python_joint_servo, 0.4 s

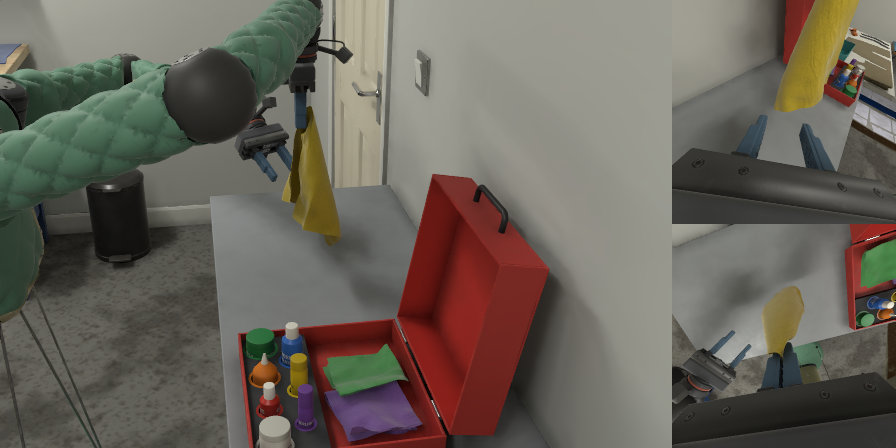R joints 117 26 -98 102 -66 89 -104, 703 27 352, 0 0 -100, -3 -100 0, 2. L joints 73 68 -75 129 87 -33 -4, 679 161 191, 41 -77 -49, -88 -47 0, 46. Torso joints 602. Base. Camera 532 -1376 831, 15 88 -45, 99 -17 1
right.servo_j([2.040, 0.454, -1.706, 1.773, -1.148, 1.561, -1.818])
right.gripper.move(0.002)
left.servo_j([1.272, 1.183, -1.303, 2.244, 1.525, -0.570, -0.063])
left.gripper.move(0.046)
torso.move(0.602)
base.move(0.000, 0.000, 0.000)

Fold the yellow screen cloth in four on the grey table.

right.servo_j([2.067, 0.435, -1.748, 1.750, -1.131, 1.533, -1.549])
right.gripper.move(0.000)
left.servo_j([1.253, 1.170, -1.285, 2.320, 1.127, -0.625, 0.387])
left.gripper.move(0.043)
torso.move(0.604)
